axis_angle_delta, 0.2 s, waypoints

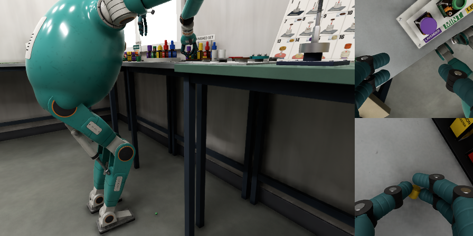R 573 -59 898, 45 45 -78, 87 -43 25, 3, tips 0 -10 145, 12 7 145, -12 13 147. L 380 170 1037, 0 0 -100, -64 -77 0, 60, tips 0 40 146, 12 -37 147, -12 -38 147. Base. Camera -270 -1100 883, 56 78 -28, 81 -58 -2

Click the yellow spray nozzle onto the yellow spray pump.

right position: -0.2 -0.1 -0.1; rotation: 0.72 -0.70 0.02 8.7; gripper: 0.0; thumb: 0.0 0.5 -0.3; index: 0.0 0.0 0.0; middle: 0.0 -0.9 -0.3
left position: 0.0 0.0 0.0; gripper: 6.0; thumb: 0.0 0.0 0.0; index: 0.0 0.0 0.0; middle: 0.0 0.0 0.0
